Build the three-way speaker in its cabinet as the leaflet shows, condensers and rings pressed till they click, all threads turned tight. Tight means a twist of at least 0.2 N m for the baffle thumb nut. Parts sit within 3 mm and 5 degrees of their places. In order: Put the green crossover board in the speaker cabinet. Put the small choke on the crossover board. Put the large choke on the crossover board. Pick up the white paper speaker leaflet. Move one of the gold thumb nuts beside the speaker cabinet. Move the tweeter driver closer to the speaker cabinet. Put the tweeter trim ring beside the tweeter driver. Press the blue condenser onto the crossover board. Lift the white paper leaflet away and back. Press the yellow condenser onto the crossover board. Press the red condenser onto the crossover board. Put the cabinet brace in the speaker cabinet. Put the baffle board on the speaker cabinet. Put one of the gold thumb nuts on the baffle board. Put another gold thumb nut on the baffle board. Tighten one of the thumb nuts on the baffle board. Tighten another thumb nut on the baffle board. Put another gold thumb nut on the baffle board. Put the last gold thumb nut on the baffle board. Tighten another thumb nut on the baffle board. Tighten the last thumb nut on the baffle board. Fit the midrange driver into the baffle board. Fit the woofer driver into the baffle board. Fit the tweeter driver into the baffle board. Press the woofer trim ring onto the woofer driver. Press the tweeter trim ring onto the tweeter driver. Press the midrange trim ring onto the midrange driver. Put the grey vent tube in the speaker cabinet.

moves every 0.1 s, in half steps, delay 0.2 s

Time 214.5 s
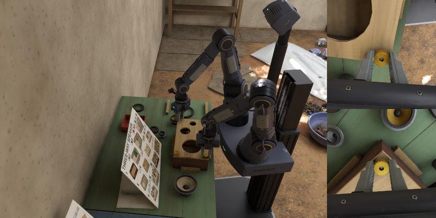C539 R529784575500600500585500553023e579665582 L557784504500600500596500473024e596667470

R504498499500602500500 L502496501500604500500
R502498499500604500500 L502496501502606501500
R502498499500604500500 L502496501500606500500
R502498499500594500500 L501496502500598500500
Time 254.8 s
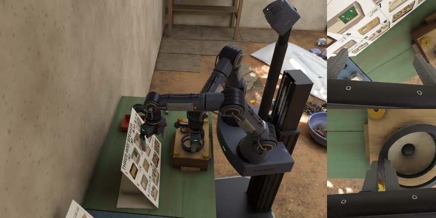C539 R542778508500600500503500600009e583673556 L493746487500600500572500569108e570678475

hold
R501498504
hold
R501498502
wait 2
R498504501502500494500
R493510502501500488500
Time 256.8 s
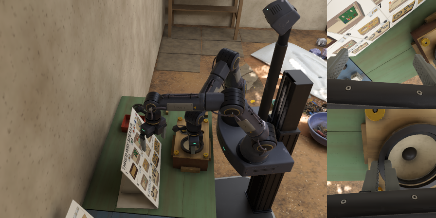C539 R541782508502600501503499600009e581675554 L493746487500600500572500569108e570678475

hold
R499498502
hold
hold
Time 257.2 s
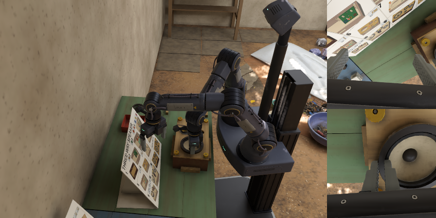C539 R541782508501600501504499600009e581675554 L493746487500600500572500569108e570678475

R501498502500500500513
hold
hold
hold
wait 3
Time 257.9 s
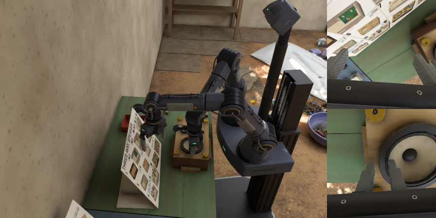C539 R541782508501600501504499600022e581675554 L493746487500600500572500569108e570678475

R502490501
R502482507
R502486530499500502500
R504494553
R505498564498500501500
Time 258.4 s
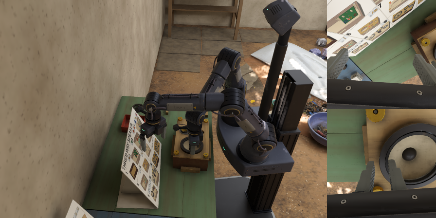C539 R541780509501600501504499600022e582673557 L493746487500600500572500569108e570678475

R503500563
R503500540
hold
hold
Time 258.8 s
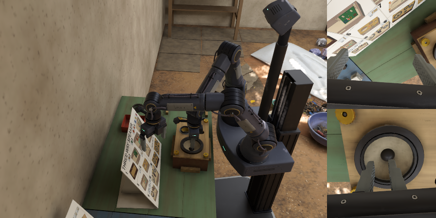C539 R541780522500600500504500600022e583669564 L493746487500600500572500569108e570678475

hold
hold
hold
R501498502500500500540
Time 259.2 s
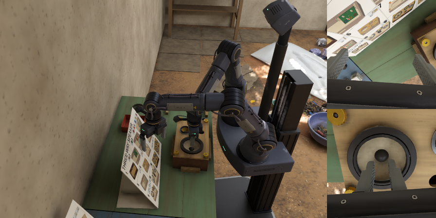C539 R541780522500600500504500600022e583669564 L493746487500600500572500569108e570678475

R501498502500500500540
R501498502500500500540
R502500501499500502540
R502500501499500502540
R502498501500500500540
R501498502500500500540
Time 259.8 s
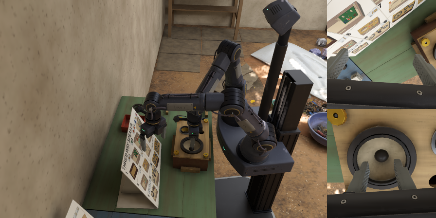C539 R541780522500600500504500600055e583669564 L493746487500600500572500569108e570678475

R501500502500500500539
hold
R502498501
hold
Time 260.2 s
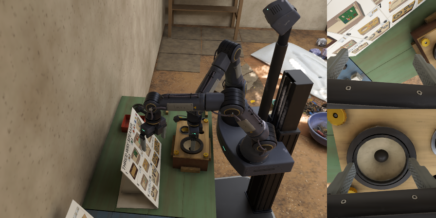C539 R541780522500600500504500600101e583669564 L493746487500600500572500569108e570678475

hold
R501502502
R501508502
R501514502
R502516501
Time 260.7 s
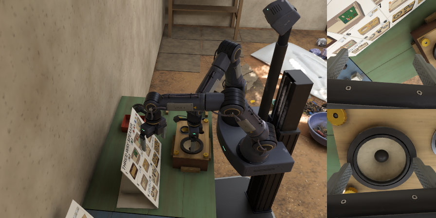C539 R541781522500600500504500600101e582669564 L493746487500600500572500569108e570678475

R502516501
R502518501
R502522501
R502520501
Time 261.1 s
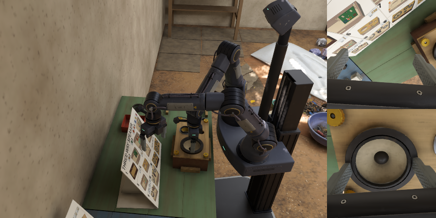C539 R541782522500600500504500600101e582670563 L493746487500600500572500569108e570678475

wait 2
R502516501
R502508501
R502498501
R502486501
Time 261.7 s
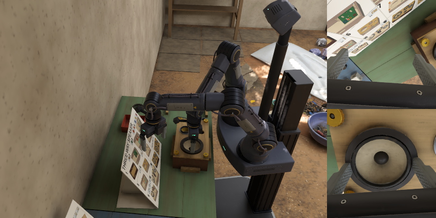C539 R541782522500600500504500600101e582670563 L493746487500600500572500569108e569679475

R502480501
hold
hold
hold
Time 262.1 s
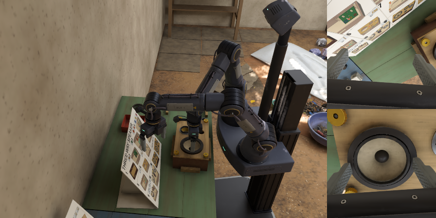C539 R541780522500600500504500600101e583669564 L493746487500600500572500569108e570679475

R493480517500500500488 L501500502500498500461
R480466534500498500500
R463476560
R449498579500498500500
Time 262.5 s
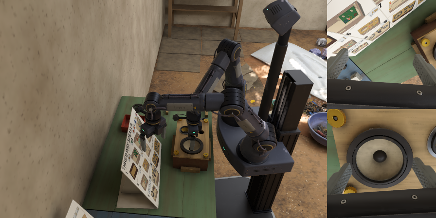C539 R539776525500600500503500600101e583668568 L493746487500600500572500570108e570678475

R445510586
R444514588500498500500 L502500507
R445514586 L503506534500502500500
R443514588499498502500 L501514565500504500500
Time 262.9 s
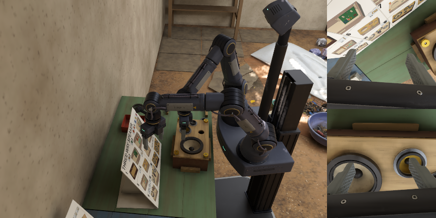C539 R527778543500600500501500600089e576667577 L493746488500600500572500570069e570678475

R443514588499496502500e465512528 L500522591498508499500
R444514588 L500526606498510501500
R445514586502498501500 L501526610499510502500
R443514586 L501526608502508501500
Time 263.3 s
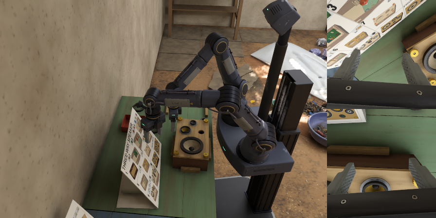C539 R514781562500600499499501600089e569670584 L492751506500600499575500566069e566680482

R443516586500498500500 L501526610502508501500
R446514585500496500500 L499526608500510500500
R444514588 L501528610500510500500
R443516586 L501528608500510500500
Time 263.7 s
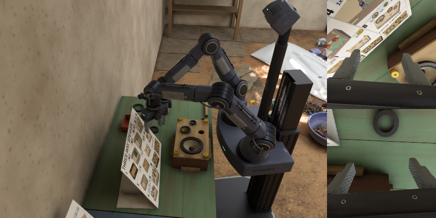C539 R502784581500600499497501600089e560674592 L492757529500600500580500560069e560683494

R443514586499498502500 L501526608500510500500
R446514585 L501526608502508501500
R446514585502498501500 L501528608502508501500
R444514584502498501500 L500532604500510500500
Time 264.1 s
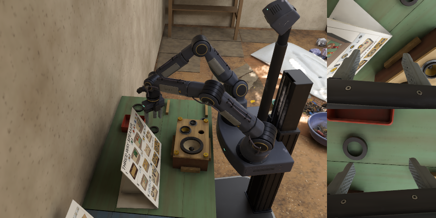C539 R489788600500600499496501600089e552681600 L491763553500600500584500555069e555691509

R444514582499498502500 L501544596499510502500
R444514584499498502500 L501560587501510502500
R446512585502496501500 L502580559502508501500
R447512581 L502594532502508501500
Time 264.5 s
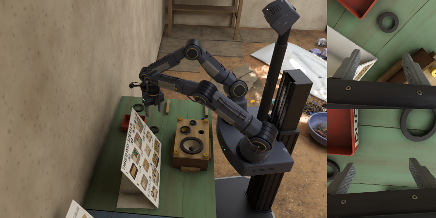C539 R476791619500600499494501600089e543691608 L491773575500600499587500549069e551704526

R454512568 L501590513
R464508554499498502500 L501574502
R481502530 L502540499
L503512497500500500500
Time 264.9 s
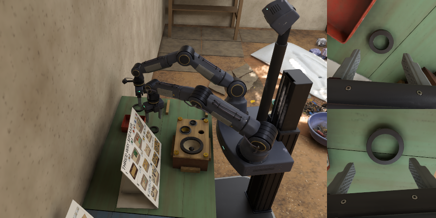C539 R466794634500600499492501600089e536704615 L491792580500600500589500545069e548713530

hold
hold
hold
hold
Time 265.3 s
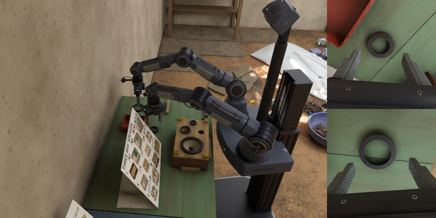C539 R465794636500600499492501600089e536705616 L491794580500600500589500545069e548714530

R501498496 L503498497
R502498494 L502498494
hold
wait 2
L504522499
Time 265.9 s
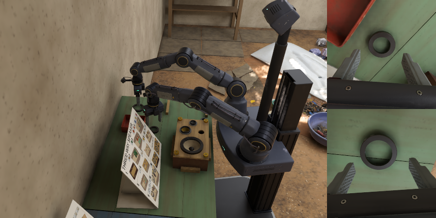C539 R465794635500600499492501600089e535705616 L491794579500600500589500545069e548714529

L505546497
L505554497
L502548499
L502534499
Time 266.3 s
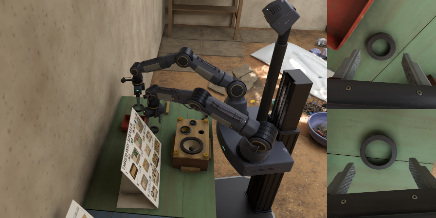C539 R465794635500600499492501600089e535705616 L491801579500600500589500545069e547717530

L503522497
L502508499
L502502499
hold
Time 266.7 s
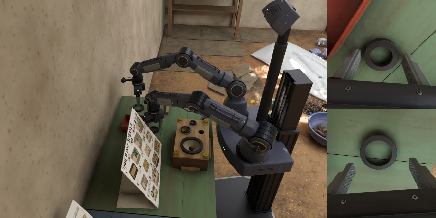C539 R465794635500600499492501600089e535705616 L491808579500600500589500545069e546720531

hold
L502498499500500500460
L502498499500500500460
L502498499500500500460
L502498499500500500460
L502498499502500501490
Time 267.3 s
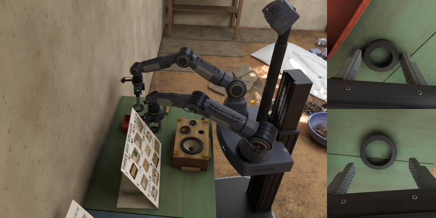C539 R465794635500600499492501600089e535705616 L491808579500600500589500545057e546721531

L502498499502500501490
L503482497500500500490
L503452497
L505422497
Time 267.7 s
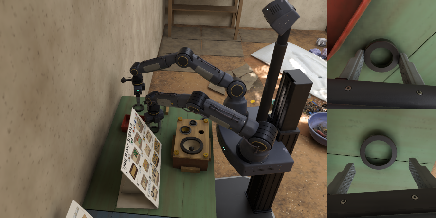C539 R465794635500600499492501600089e535705616 L491807579500600500589500545057e546720530

L509404498500502500500
L522400496500506500500
L542406489500512500500
L566424485500518500500
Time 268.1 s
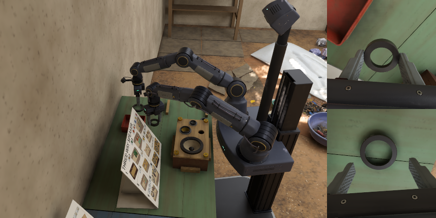C539 R465794635500600499492501600089e535705616 L493788579500600500590500544057e550709528

L586448480500518500500
L600468478498518499500
L604482477498518499500
L604488477499518498500
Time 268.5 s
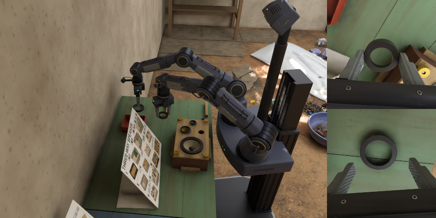C539 R465794635500600499492501600089e535705616 L510776575499600500595501531057e559690519

L606488475501518498500
L604490477501518498500
L606496477500518500500
L588508481500514500500
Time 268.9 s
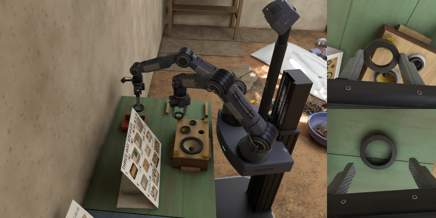C539 R465794635500600499492501600089e535705616 L532774570500600500598500518057e569678511

L562526486501510498500
L533528493499506498500
L514516495
L503502497500502500500
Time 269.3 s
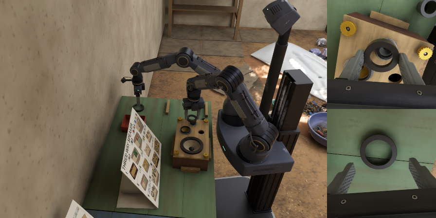C539 R465794635500600499492501600089e535705616 L546778567500600500600500510057e573674509

hold
L502498499
R502510494 L504502501494500500500
R499534487 L506506502480500499500
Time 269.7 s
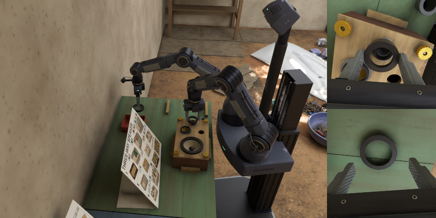C539 R465794635500600499492501600089e535705616 L546778567500600499600500509057e573674509

R499550487 L506510500471500498500
R500548494 L504510501473500499500
R501536498502500501500 L502510499484500500500
R502524499 L502508499
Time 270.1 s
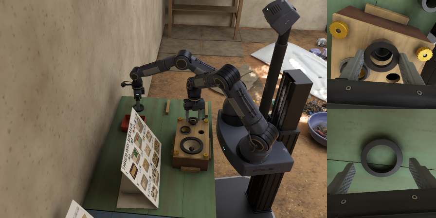C539 R465804633500600499492501600089e533710615 L547780568501598482600500509057e572678519

R504514499 L504506495498500499500
L503504490
L503502490506500502500
L502502492516500502500
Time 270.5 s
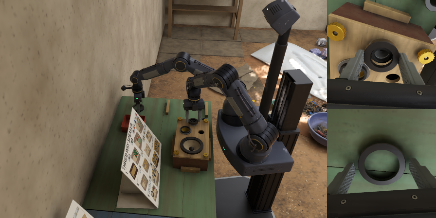C539 R465808633500600500492500600089e532712615 L547782567502598479600500509057e572679521

L504504495522500502500
L504504495527500501500
L502504499522500502500
L502502501
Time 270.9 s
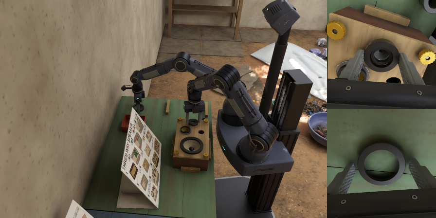C539 R465808633500600500492500600089e532712615 L547783567500600495600500509057e572676513

L501500502
hold
hold
hold
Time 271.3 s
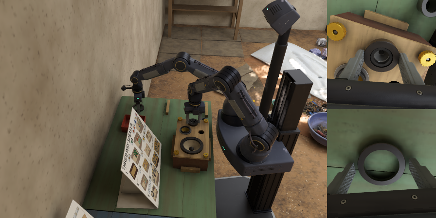C539 R465808633500600500492500600089e532712615 L547784567500600499600500509057e572676512

L502506499
L502514499
L502516499
R501498498 L502520499
L503520497
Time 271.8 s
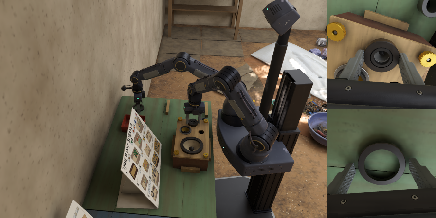C539 R465808633500600500492500600089e532712615 L547784567499600499600501509057e571676512

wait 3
L503514497
L503506497
L503500497
L503496497
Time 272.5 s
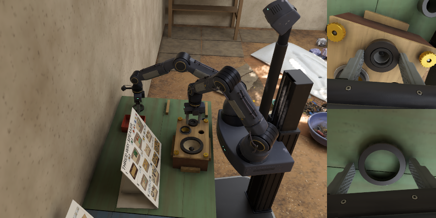C539 R465808633500600500492500600089e532712615 L547784567500600500600500509057e571676512

L502494499
hold
hold
hold
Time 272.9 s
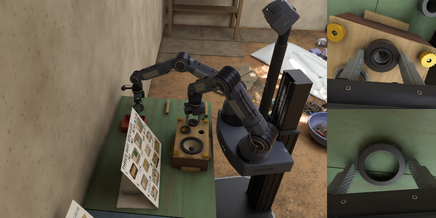C539 R465808633500600500492500600089e532712615 L547784567500600500600500509057e572676512

R502498499500500500460 L502494499500500500510
R502498499500500500460 L502494499500500500509
R502498499500500500460
hold
L503496497
R502500499500502500460
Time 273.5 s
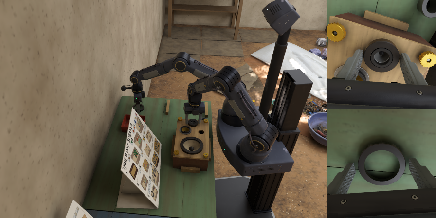C539 R465807633500600500492500600077e532712615 L547784568500600500600500509066e572676511

R502500499500502500490
R502500499500500500490
R514492487500498500490 L501486490500496500500
R533478470 L497464474500492500500
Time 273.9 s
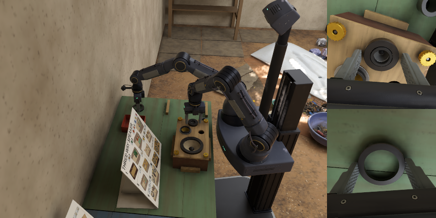C539 R465807633500600500492500600076e532712615 L547784567500600500600500509066e572676511

R552460454 L492452446502488501500
R563448443500498500500 L488458416502480501500
R569446436500496500500e547418465 L485468398500476500500
R574444435 L482474391498474499500
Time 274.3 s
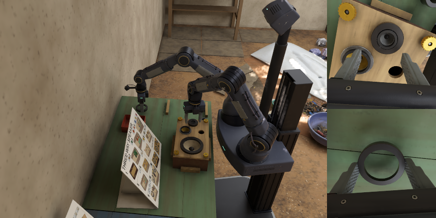C539 R474801625500600500491500600076e539698611 L545776557499600500598500519066e577671501

R571446437501498498500 L482476393498474499500
R571446439 L481476395500474500500
R571446437498496499500 L480476391500474500500
R571446437 L482476391500476500500
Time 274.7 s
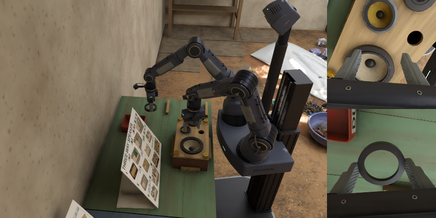C539 R490789611500600500489500599076e551681604 L541770533500600500593500538066e585667486

R572448435501496498500 L482476393498474499500
R570452434 L483476396498474499500
R569458430500498500500 L483478404500478500500
R567464423500496500500 L484482415499480502500
